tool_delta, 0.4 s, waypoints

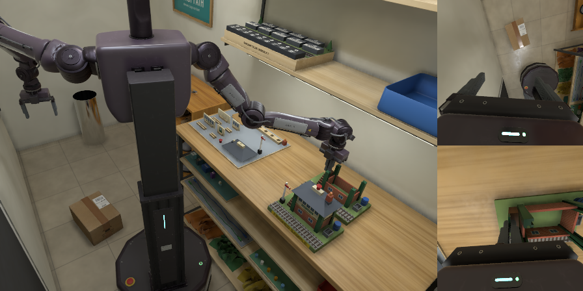R 530 851 1021, 1 100 0, 58 -1 -81, 3. L -794 767 1237, 0 100 0, 95 0 31, 110. Base. Camera 941, 3 59 81, 100 -5 0

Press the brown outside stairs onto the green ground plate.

R498499512500500500497 L500499501500500500500
